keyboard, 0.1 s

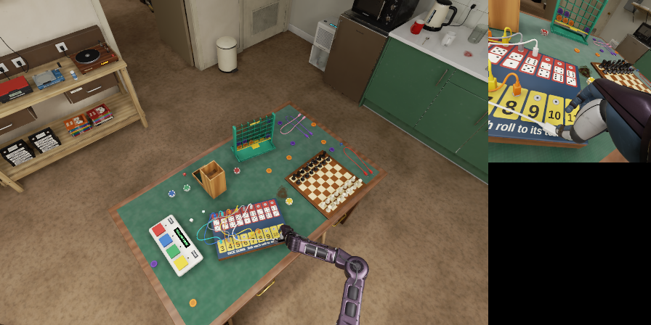R 184 1377 533, -26 97 3, 11 0 99, 12, tips 13 22 105, 13 57 105, 5 37 62, -8 34 56, -18 33 50. Base. Camera 1472, 0 81 59, 100 0 0

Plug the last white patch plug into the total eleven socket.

> a2 f11 s2 q1
